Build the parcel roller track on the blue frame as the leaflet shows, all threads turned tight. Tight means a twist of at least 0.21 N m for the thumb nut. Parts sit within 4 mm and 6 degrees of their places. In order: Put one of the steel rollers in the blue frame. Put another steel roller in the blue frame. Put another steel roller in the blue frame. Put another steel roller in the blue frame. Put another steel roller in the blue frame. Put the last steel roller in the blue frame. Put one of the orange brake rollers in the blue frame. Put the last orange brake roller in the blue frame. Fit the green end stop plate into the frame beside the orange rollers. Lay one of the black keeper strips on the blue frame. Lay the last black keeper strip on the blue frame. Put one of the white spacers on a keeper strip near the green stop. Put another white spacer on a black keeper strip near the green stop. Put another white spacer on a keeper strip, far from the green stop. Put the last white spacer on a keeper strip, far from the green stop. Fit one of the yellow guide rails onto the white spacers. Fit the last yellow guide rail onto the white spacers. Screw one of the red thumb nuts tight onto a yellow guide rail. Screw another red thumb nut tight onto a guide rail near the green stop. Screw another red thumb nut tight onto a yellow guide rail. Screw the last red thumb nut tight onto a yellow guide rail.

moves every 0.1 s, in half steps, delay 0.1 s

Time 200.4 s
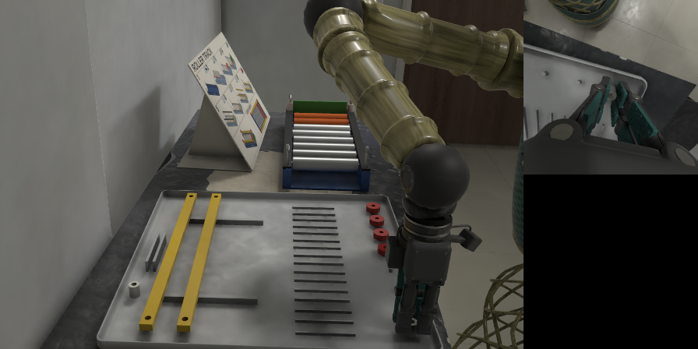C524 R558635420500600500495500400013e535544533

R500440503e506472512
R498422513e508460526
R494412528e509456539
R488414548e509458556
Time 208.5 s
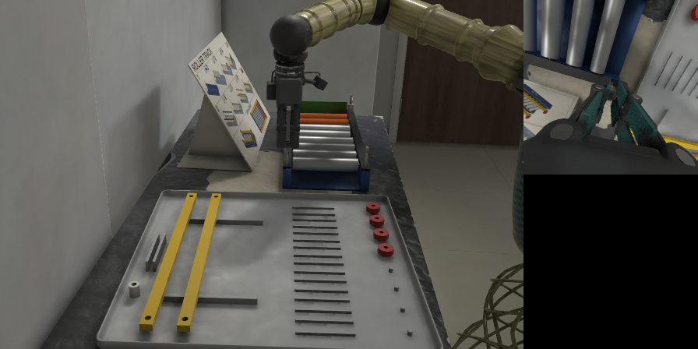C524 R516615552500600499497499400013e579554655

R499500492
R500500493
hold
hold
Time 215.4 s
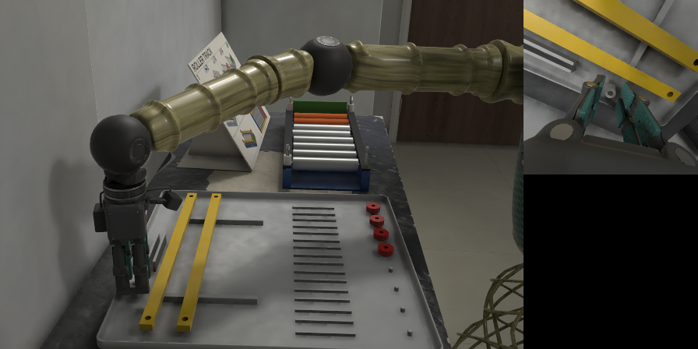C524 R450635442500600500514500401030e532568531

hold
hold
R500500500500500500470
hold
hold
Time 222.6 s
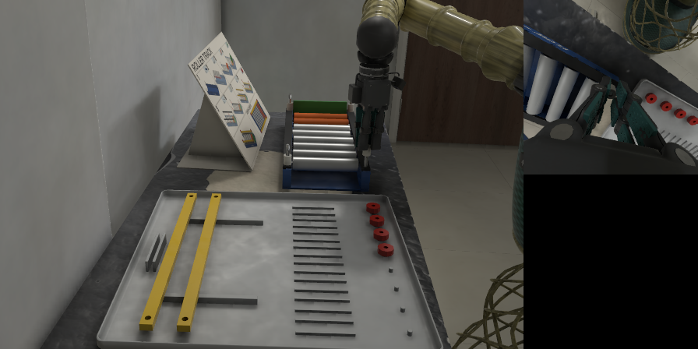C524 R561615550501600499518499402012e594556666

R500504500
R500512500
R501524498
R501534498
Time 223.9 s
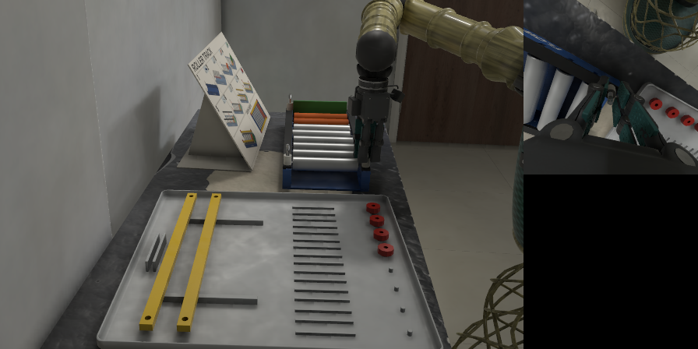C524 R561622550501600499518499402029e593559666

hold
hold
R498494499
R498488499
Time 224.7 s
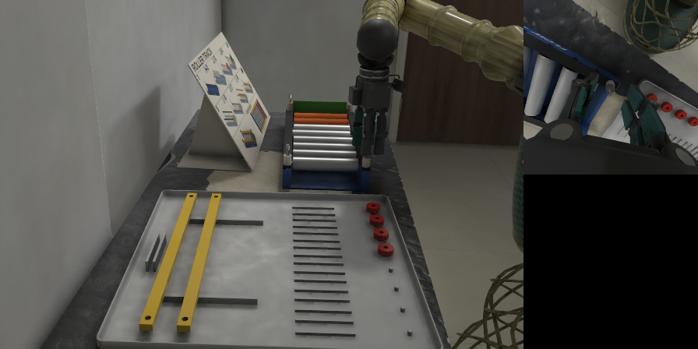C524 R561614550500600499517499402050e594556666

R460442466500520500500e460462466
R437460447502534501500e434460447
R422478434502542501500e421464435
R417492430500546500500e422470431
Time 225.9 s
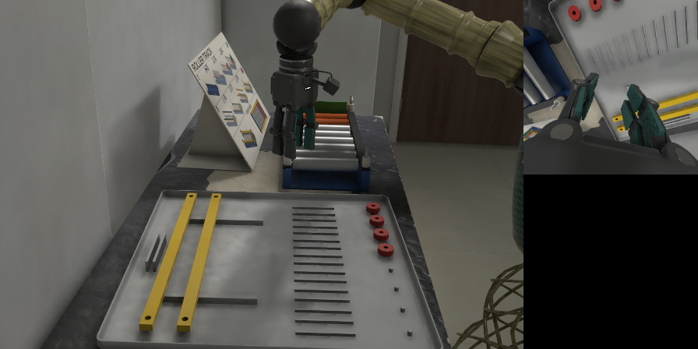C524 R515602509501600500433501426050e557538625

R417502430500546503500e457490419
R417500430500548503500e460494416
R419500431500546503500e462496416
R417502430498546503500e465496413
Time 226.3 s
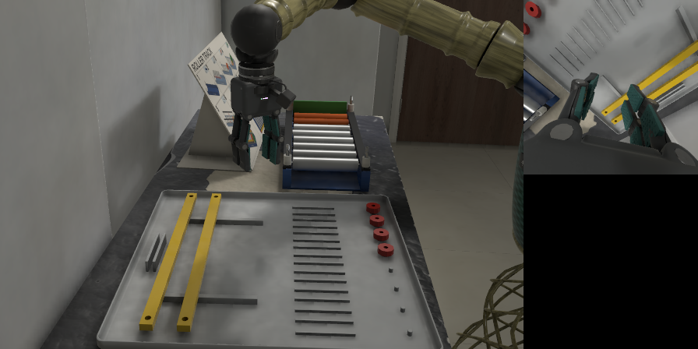C524 R497602494501600500412501453050e547536606

R416502432498546503500e467498409
R418502433500546503500e471502407
R424508438500542503500e475508412
R436520446500536503500e480514426
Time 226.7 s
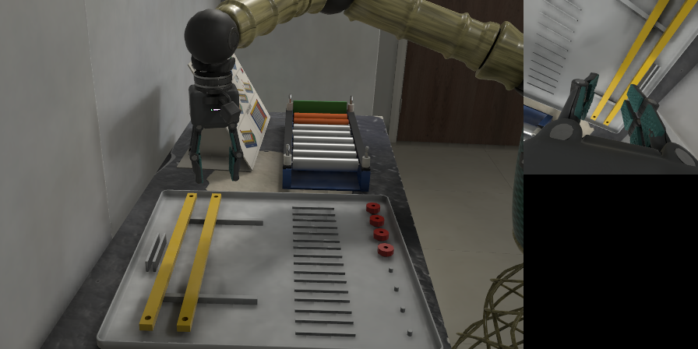C524 R479603479501600500401501486050e539536585

R453532463500526503500e483520445
R474540481499514502500
R490536493
R498524499
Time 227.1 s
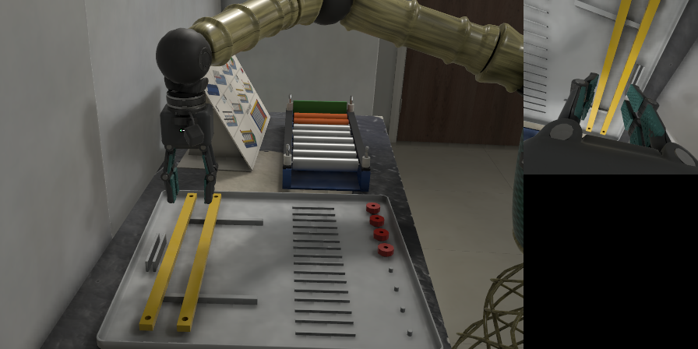C524 R471610471501600500400501503050e536540572

R500510500
hold
hold
hold
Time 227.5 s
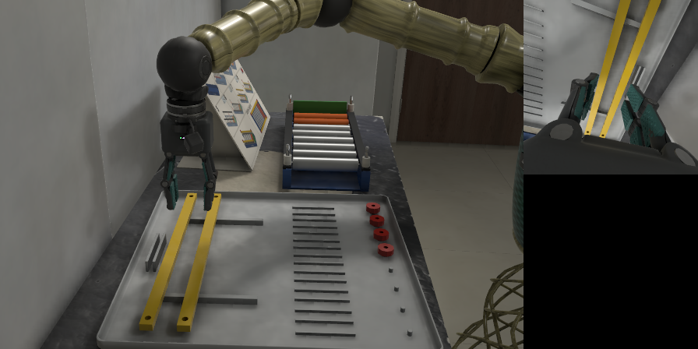C524 R471612471500600500400500502050e535541572

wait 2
R503506500500500500484
R508516499
R516536499e497518510
R520554500500502500500e495526511
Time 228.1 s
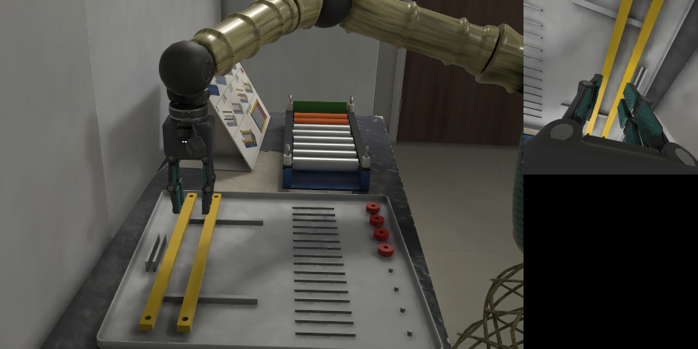C524 R472614471500600500400500502035e535542573

R518566499498502499500e494528508
R514566498e494530505
R508562499e494532505
R502554501
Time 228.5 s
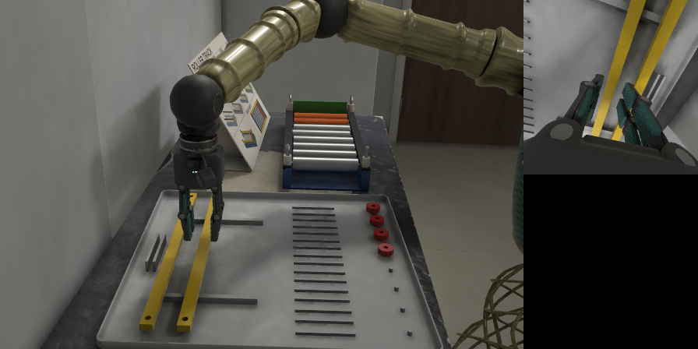C524 R475628471501600499400501503034e534548574

R500540500
R498522499
hold
hold
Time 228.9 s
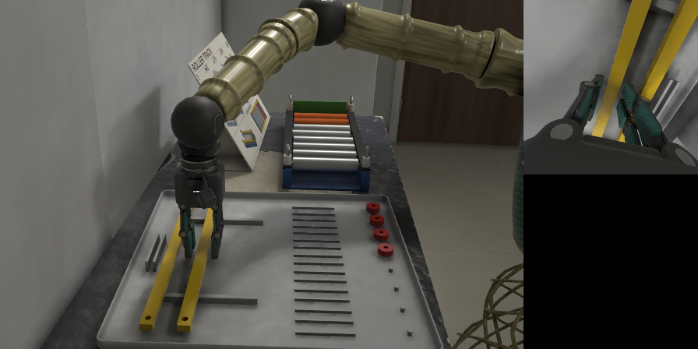C524 R475636471501600499400501503034e533552574

hold
R501500498500500500466
hold
hold
hold
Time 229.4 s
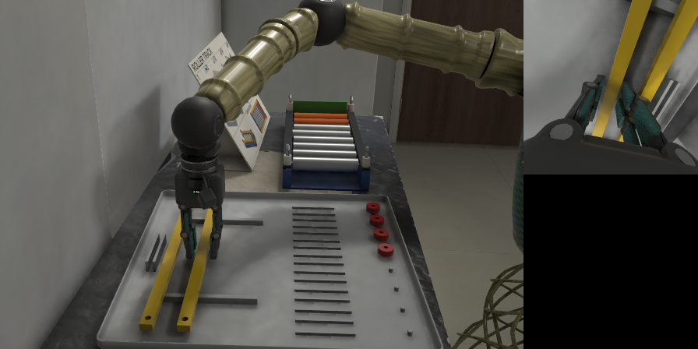C524 R475636471501600499400501503020e533552574

hold
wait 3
R500490500
R502478501
R503454502e505480506
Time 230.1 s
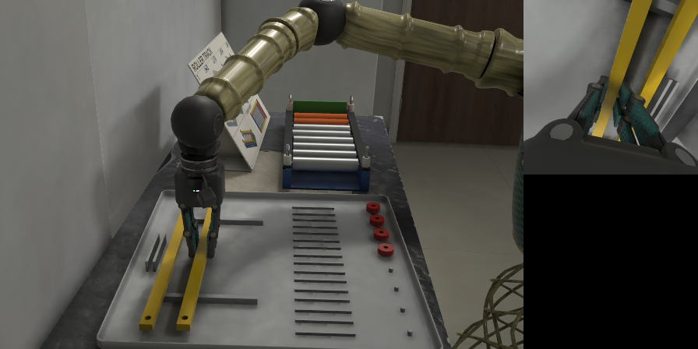C524 R475635471501600499400501503020e533551574

R504430508e509470514
R508414526e516458529
R515412548e522454548
R519422569e528458567
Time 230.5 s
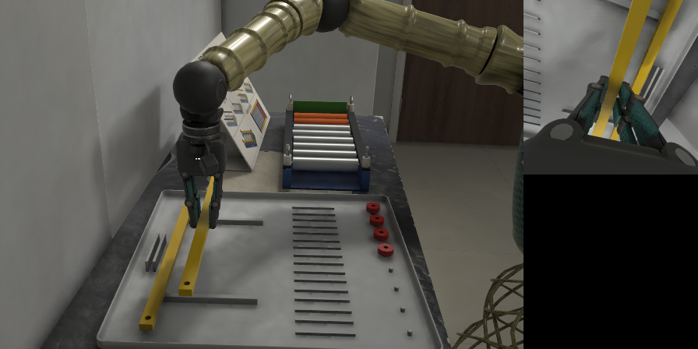C524 R477619475500600499400500503020e535545578

R525436585e533466581
R529454596e536478590
R530464601e541482594
R531474604e543486593
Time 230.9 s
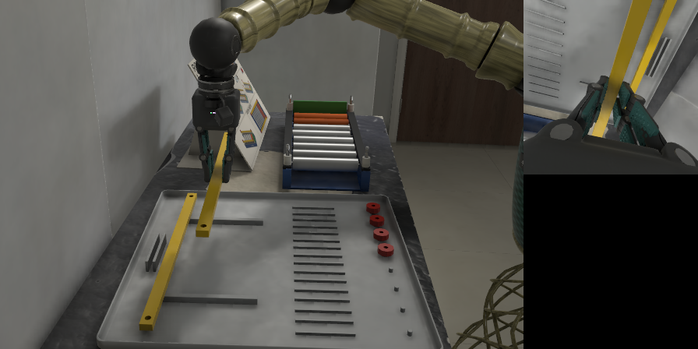C524 R482607494500600499400500503020e542537595

R532480605e546492593
R531488607e549498590
R531492607501502498500e551504589
R531496607e555508587
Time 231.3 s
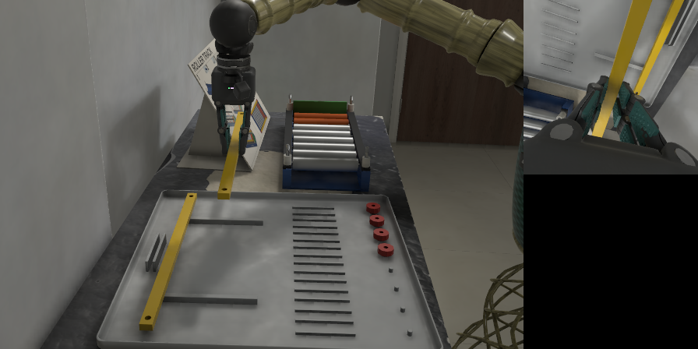C524 R488603517500600499400500503020e552535616

R533498608e559508585
R533500608e560512581
R531500607e563516580
R531502607e566516575
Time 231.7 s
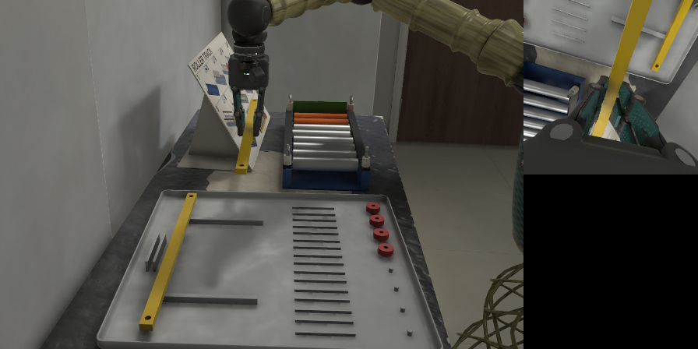C524 R495602540500600499400500504020e565537636

R531502607e569520572
R532500605e569524568
R532498605e572524565
R531498607501502498500e573528563
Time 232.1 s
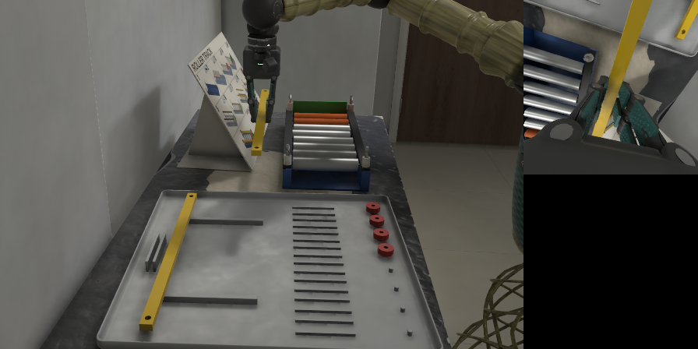C524 R501602564500600499400500504020e580542652

R532500605
R532502605
R532502602
R528510594e567534541
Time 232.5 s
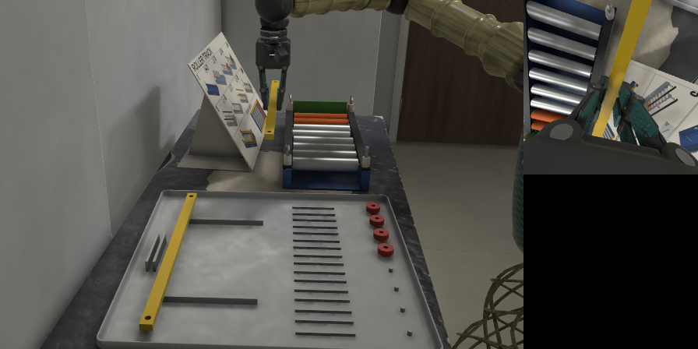C524 R508603588500600499400501505020e597548666

R524520579e555536533
R515532551
R507534525
R503526507
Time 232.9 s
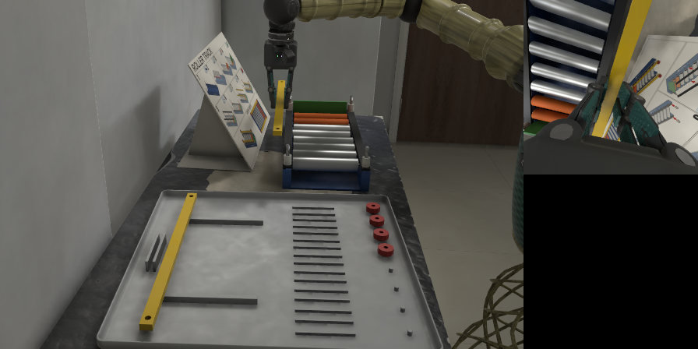C524 R512608603501600499400501505020e609555673

R502514501
R501506498
hold
hold
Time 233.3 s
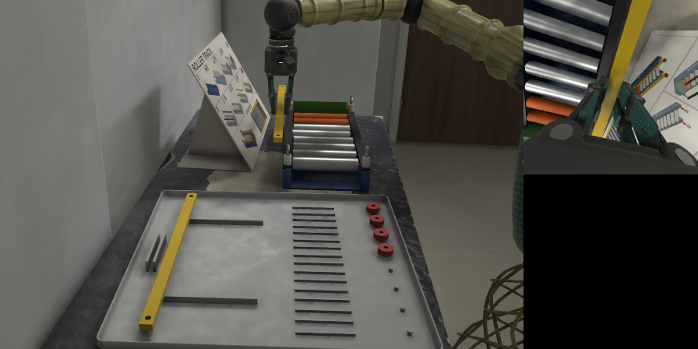C524 R512611603501600499400501505020e610556674

hold
hold
hold
hold
R500498497
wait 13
R506498499
R514500498
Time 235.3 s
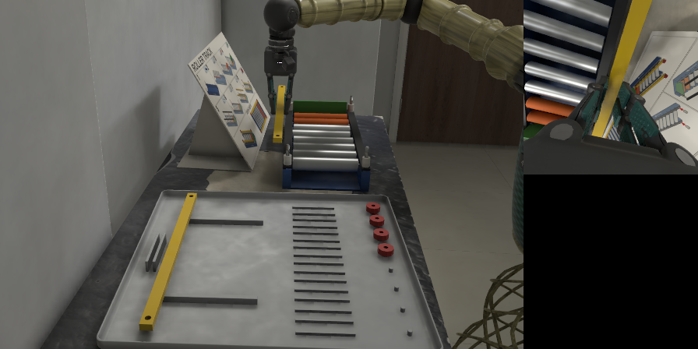C524 R512611603501600499400501505020e610556674

R524504498
R528506498
R523508499
R513510499
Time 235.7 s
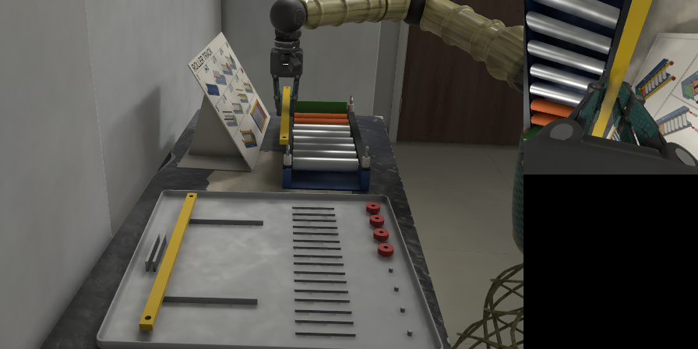C524 R517612603501600500400501505020e613557675

R504510498
R501506498
hold
hold
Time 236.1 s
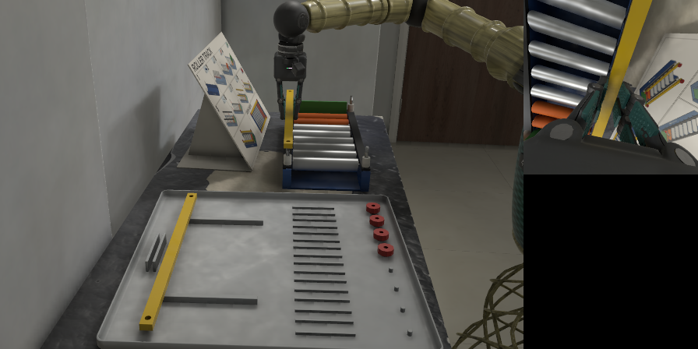C524 R518615603501600499400501505020e614558676

R498500499
R498504499
R500508500
R501508498
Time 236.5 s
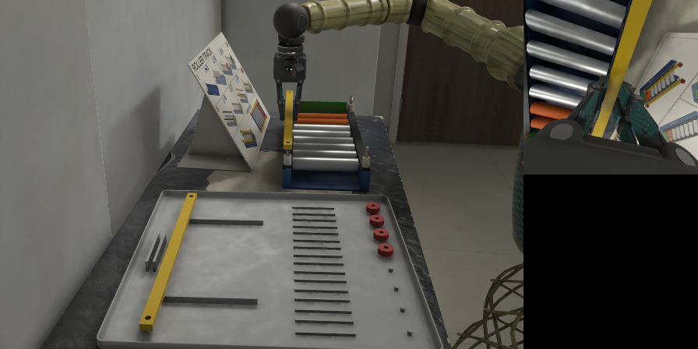C524 R518615603501600499400501505020e614558676

R501508498
R501508498
R501506498
hold
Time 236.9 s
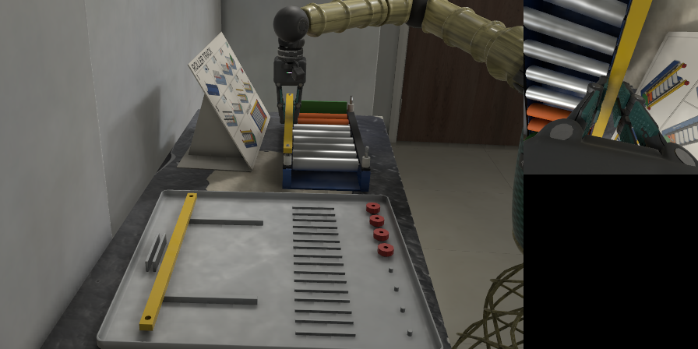C524 R518618603501600499400501505020e614559676

R500500500
hold
R501500498
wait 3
R498500499
R498504499
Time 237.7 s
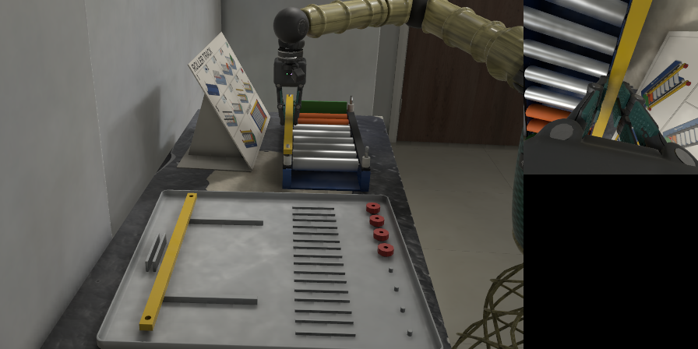C524 R518618603501600499400501505020e614559676

R500506500
R501508498
hold
hold
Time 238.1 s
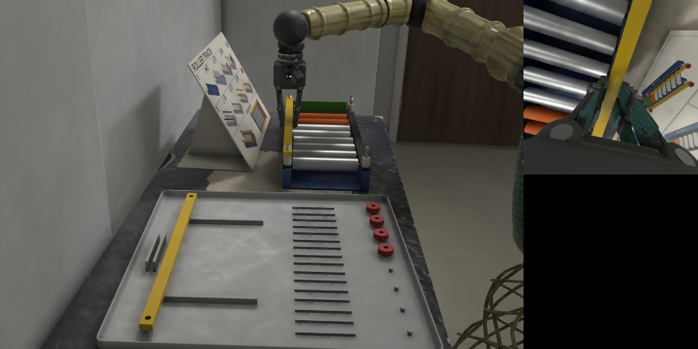C524 R518620603501600499400501505020e614559676

hold
R500498500500500500530
hold
hold
hold
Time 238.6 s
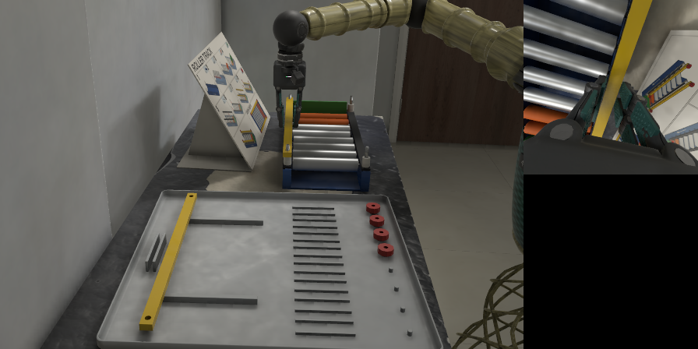C524 R518620603501600499400501505034e614559676

hold
R501492498
R500480497
R497456490e489494495
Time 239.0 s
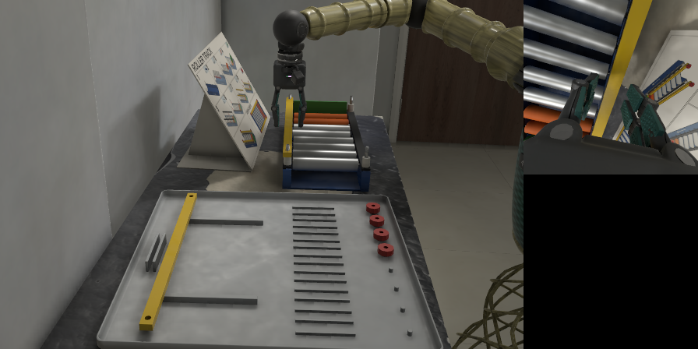C524 R518619603501600499400501505050e614559676

R492438477
R480438449
R468448422
R462466406
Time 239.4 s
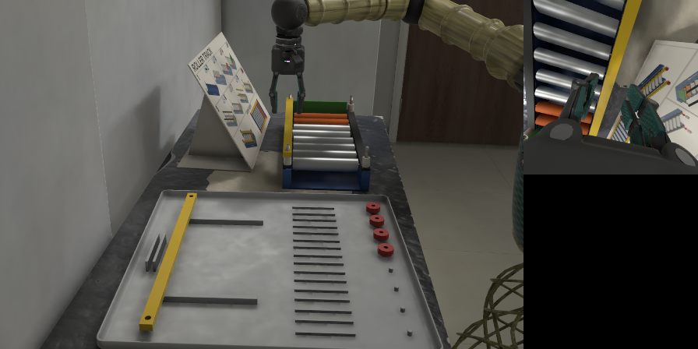C524 R516608598501600499400501505050e609555673

R460478402502500501500e419462448
R459488401e418470446
R458496398e419470441
R458498398e421472438
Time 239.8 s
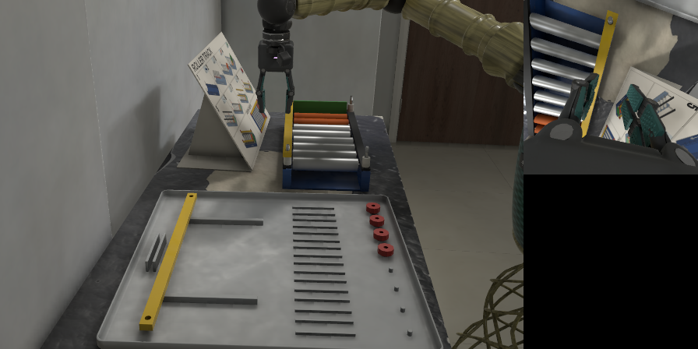C524 R508603577501600500400501505050e592546662

R459498401e424476435
R459500401e426480432
R458500398e429482428
R460500399e434480425
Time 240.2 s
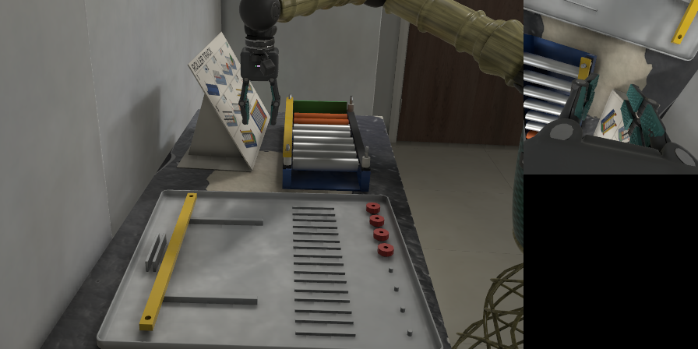C524 R498602554501600500400501505050e575540647

R459498401499498502500e436482421
R459500401e439490421
R459500401e440494416
R459500401e444494414
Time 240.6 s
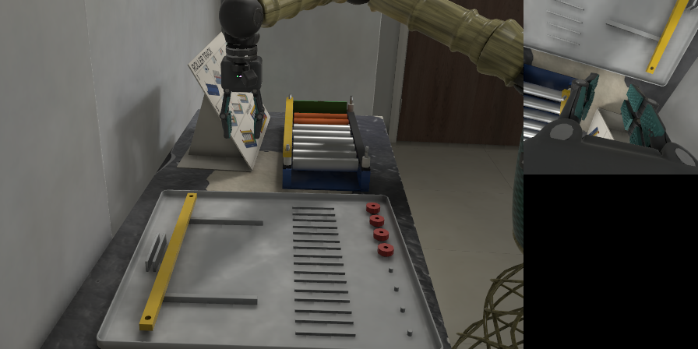C524 R490602532501600500400501504050e560536629

R459498401e447494412
R458500398e450498409
R459500401e454500407
R459498401e458502405
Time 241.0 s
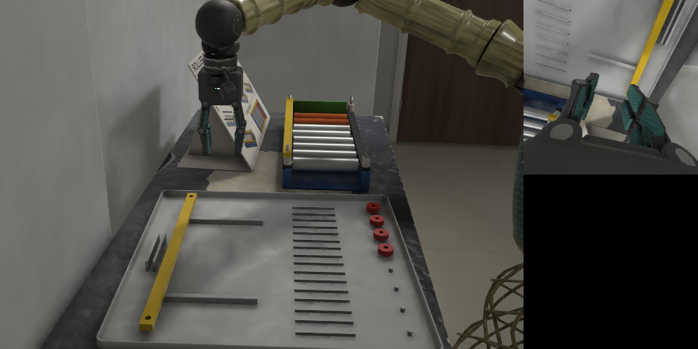C524 R481603510501600500400501504050e548535609

R459498401e462504403
R459500401500500503500e466506401
R457500399e469508396
R457500399e473512394
